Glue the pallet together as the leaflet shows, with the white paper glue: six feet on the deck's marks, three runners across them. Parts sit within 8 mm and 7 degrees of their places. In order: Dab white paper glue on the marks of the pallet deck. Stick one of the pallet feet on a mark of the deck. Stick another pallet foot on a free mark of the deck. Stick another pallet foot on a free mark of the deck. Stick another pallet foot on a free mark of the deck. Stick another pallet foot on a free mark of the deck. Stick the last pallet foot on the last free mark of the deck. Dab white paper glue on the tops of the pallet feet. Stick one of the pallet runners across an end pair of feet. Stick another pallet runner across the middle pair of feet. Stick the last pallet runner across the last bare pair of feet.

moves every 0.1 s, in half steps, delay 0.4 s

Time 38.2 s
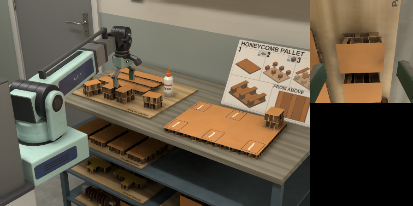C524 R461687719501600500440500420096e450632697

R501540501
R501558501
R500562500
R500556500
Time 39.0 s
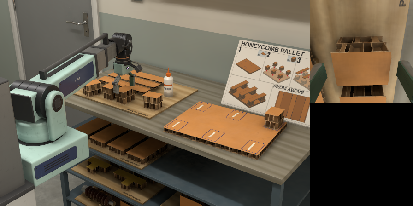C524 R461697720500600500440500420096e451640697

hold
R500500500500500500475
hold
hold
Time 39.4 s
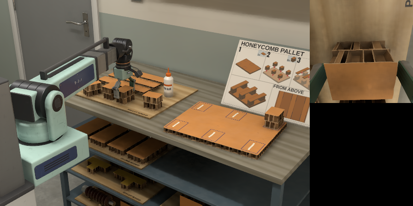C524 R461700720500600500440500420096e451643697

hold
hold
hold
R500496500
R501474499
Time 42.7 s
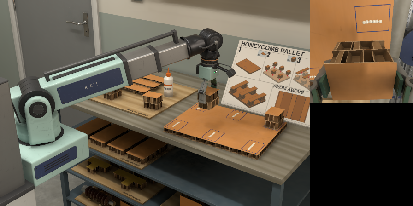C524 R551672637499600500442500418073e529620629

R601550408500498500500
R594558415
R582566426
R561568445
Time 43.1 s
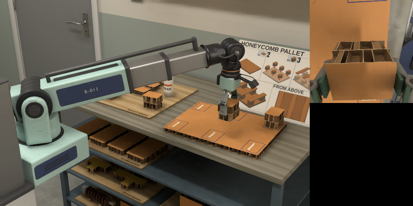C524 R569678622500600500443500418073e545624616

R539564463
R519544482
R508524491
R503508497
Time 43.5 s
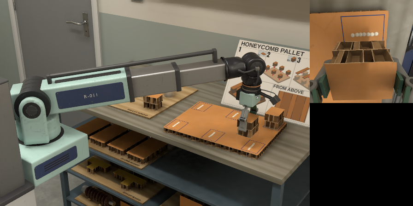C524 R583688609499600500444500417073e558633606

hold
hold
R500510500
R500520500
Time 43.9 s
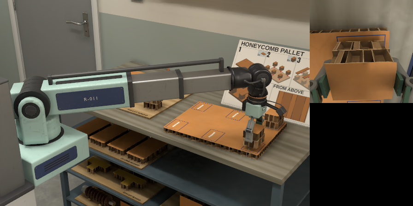C524 R585693607499600500444500417073e561638604

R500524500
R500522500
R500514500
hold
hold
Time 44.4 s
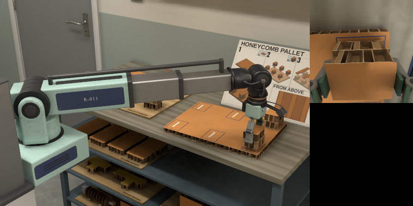C524 R585695607499600500444500417073e561640604

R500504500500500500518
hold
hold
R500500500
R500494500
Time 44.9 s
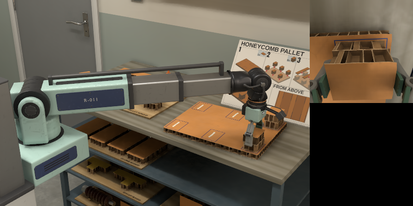C524 R585697607500600500444500417074e561641604

R500472500
R499448501
R490430507
R478428521
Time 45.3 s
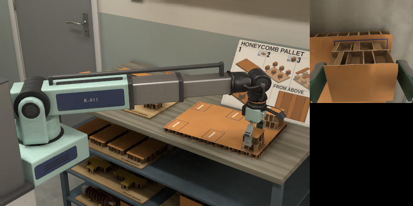C524 R585698607500600500444500417092e561641604

R452442549500498500500
R425462575
R406478596
R397486603500498500500
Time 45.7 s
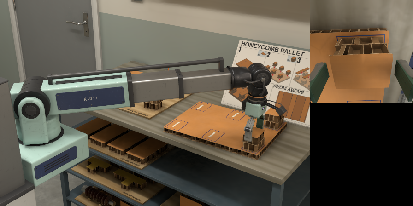C524 R584690607500600500444500417092e559633605

R394490606
R393492608
R393494608500498500500
R394496609
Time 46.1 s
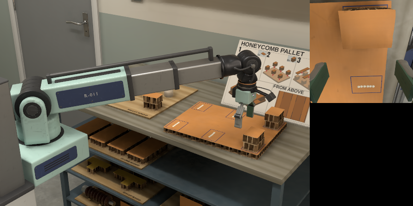C524 R575684617500600500444500417092e551629612

R394498609501496501500
R393500608
R393500608
R393502608500498500500
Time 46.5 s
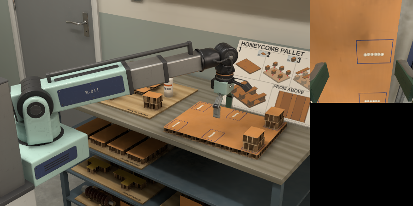C524 R556682637500600499445500416092e530628631

R393502608
R393502608500498500500
R393502608501498501500
R393504608
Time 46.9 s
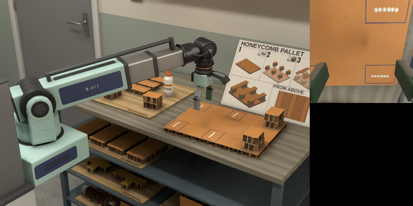C524 R539682654500600500447500415092e515628645

R394506606501496501500
R394508606
R397510606
R400514603
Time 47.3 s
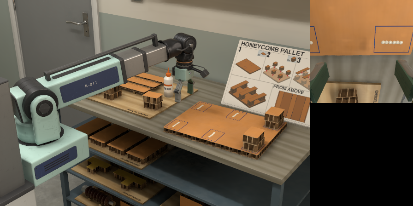C524 R524682670500600499447499415092e503628656

R410518592501498501500
R427522574
R452516546
R476510524
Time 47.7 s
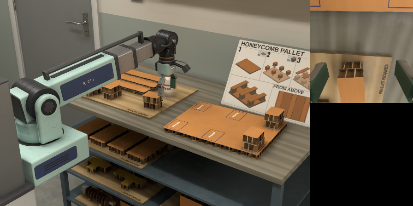C524 R507683687500600499449499414092e489629670

hold
hold
hold
hold
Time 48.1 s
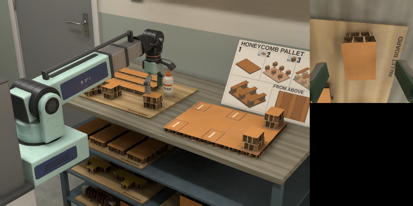C524 R494686701500600499449499414092e478632682

R500518500501500499486
R501538501501498499500
R500556500
R500562500
R500556500
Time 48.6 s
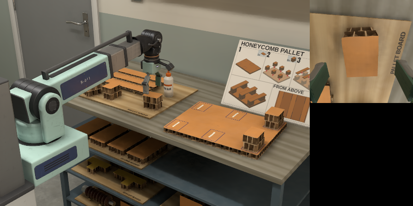C524 R493687701500600500449500414092e478633682

R500546500
R500528500
R500514500
hold
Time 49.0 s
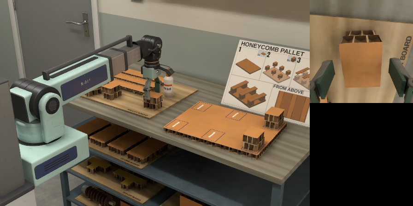C524 R493695701500600500450500413078e477640682

hold
hold
R500500500500500500474
hold
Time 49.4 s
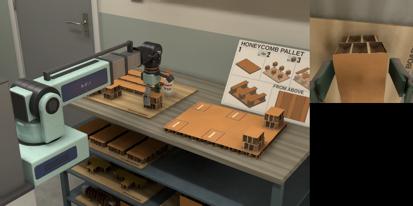C524 R493700701500600500450500413078e477643682

hold
hold
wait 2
R501488499500498500500
R504464498500492500497
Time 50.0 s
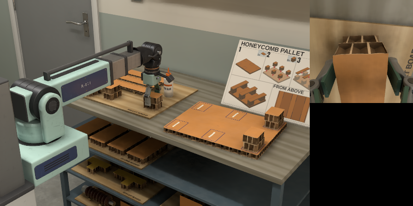C524 R493700701500600500450500413054e477643682

R517438494500482500500
R535420489500468500500
R559416481499458501500
R581422474499454501500
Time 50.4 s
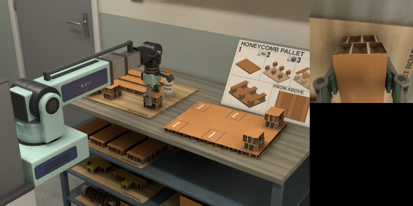C524 R493698701500600500451500413054e477642682

R596434469500452500500
R606448464500452500500
R610458463499450499500
R614468461499450499500
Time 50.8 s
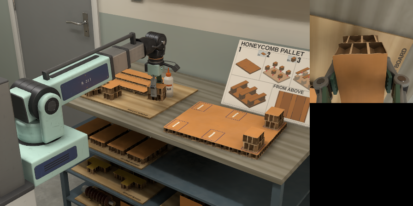C524 R501685699500600500470500405054e485631680

R616474463499450499500
R616480460500452500500
R617486461500452500500
R619492460500452500500
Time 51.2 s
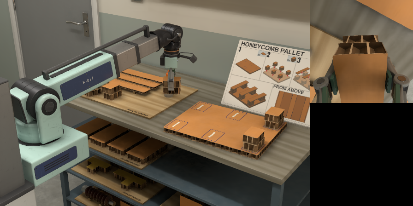C524 R516678694500600500493500400054e496626677

R619498460499450499500
R619504460499450499500
R617512461499450499500
R617518461500450500500
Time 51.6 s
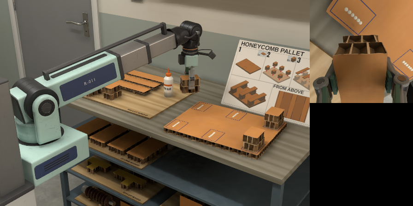C524 R537675686499600500524500403054e518622672

R616526463500450500500
R613534463501452499500
R605548466501452499500
R594562469500454497500
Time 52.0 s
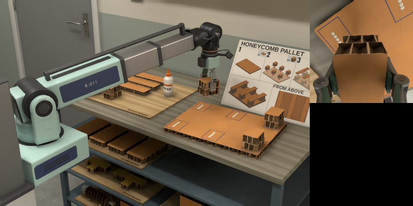C524 R556676680500600500550500413054e535623667

R573570474499456499500
R549570482499464499500
R528556490500474500500
R513534495
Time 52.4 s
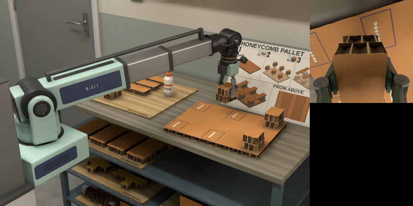C524 R574683674500600500571501430054e552629662

R504516498500492500500
R500504500
hold
hold
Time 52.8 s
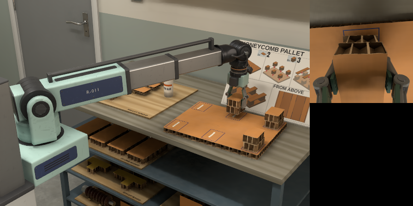C524 R580693672500600500582500443054e558637661

R500510500
R500518500
R500524500
R500522500
hold
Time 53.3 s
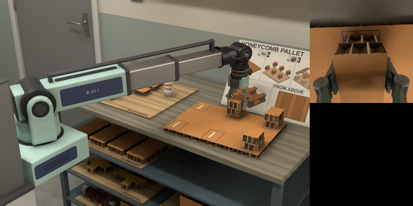C524 R580694672500600500583500444054e558638661

R500508500
hold
hold
R500502500500500500540
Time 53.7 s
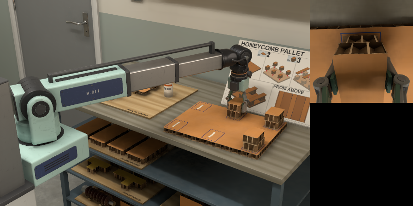C524 R580697672500600500583500444054e558641661

R500502500500500500540
R500502500500500500540
R500500500500500500531
hold
hold
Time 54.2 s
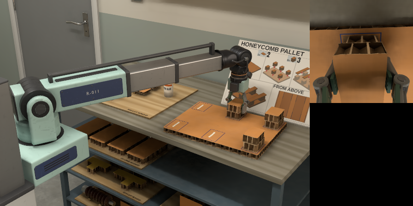C524 R580697672500600500583500444057e558641661

R500486500
R499464501
R494440503500502500500
R486428506500506500500
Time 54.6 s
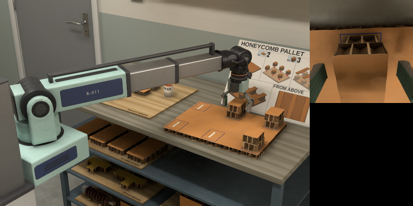C524 R580698672500600500583500444096e558641661

R461432516500514500500
R428446531500526500500
R397464544500536500500
R379474552500542500500
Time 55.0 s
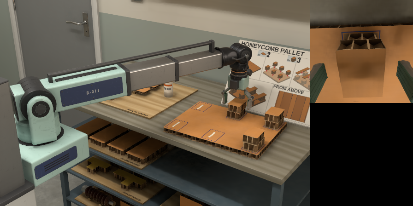C524 R580692672500600500583500444096e557635661

R369482556500544500500
R366486557500546500500
R366488557500546500500
R366488557500546500500
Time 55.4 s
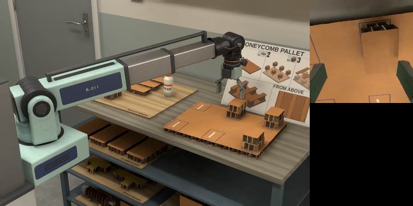C524 R568683677500600500574500433096e544628666

R368490558501544501500
R368492558501544501500
R366494557501544501500
R365494558500544500500
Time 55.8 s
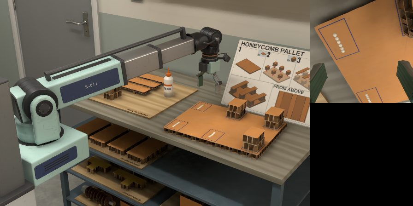C524 R547681686501600500554499416096e524626673

R365494558500546500500
R367494559501546501500
R368496558501546501500
R366498557501544501500
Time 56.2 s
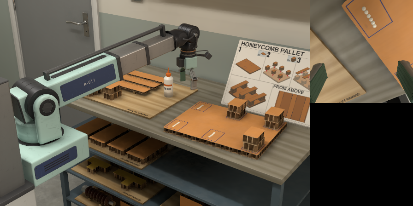C524 R526679696500600500532500405096e504625680

R366500557501544501500
R366502557501544501500
R366502557501546501500
R366504557500546503500
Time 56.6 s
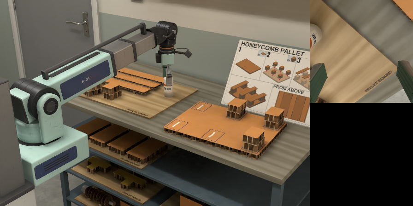C524 R504678706501600500507500400096e485625688

R366506557499546501500
R368510558499544501500
R368516558500544500500
R372520556501544501500
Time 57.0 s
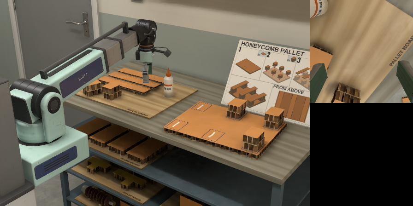C524 R482678715501600500482500402096e467625695

R385528549501540501500
R405538541501536501500
R436538528501526501500
R464526516501516501500
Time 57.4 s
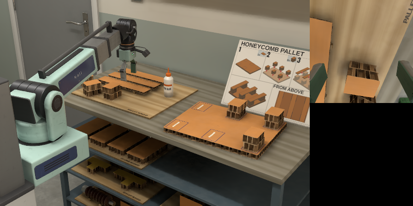C524 R461680724501600499458500409096e449627703

R486512506
hold
hold
hold
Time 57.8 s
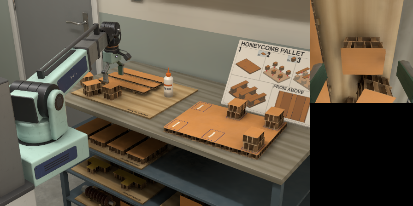C524 R446686731501600500441500419096e438632707

R500520500
R500540500
R500558500
R500560500
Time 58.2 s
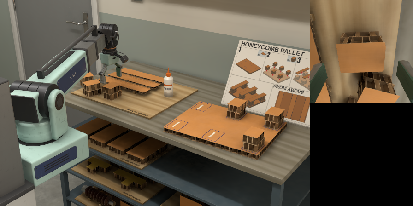C524 R445687731500600500440500420096e438632707

R500554500
R500544500
R500528500
hold
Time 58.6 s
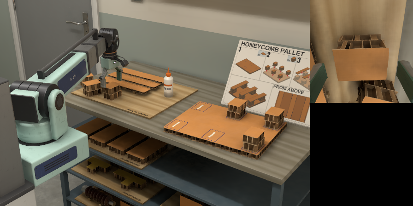C524 R445694731500600500440500420096e438638707

hold
hold
R500500500500500500476
hold
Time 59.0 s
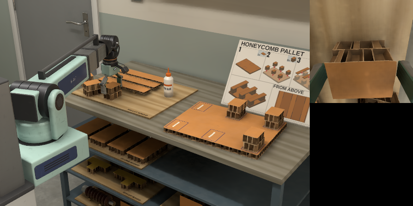C524 R445700731500600500440500420096e438643707

hold
hold
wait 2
R500496500
R500476500500500500497
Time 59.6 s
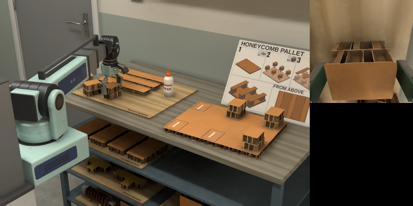C524 R445700731500600500440500420075e438643707

R503448497
R518422484
R537410466
R561414442
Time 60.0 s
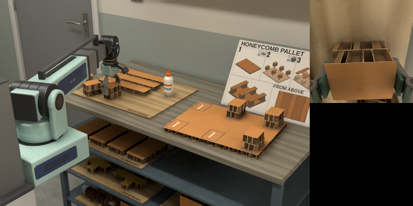C524 R445700731500600500440500420074e438643707

R582426423
R595442408500498500500
R601454402
R603464399
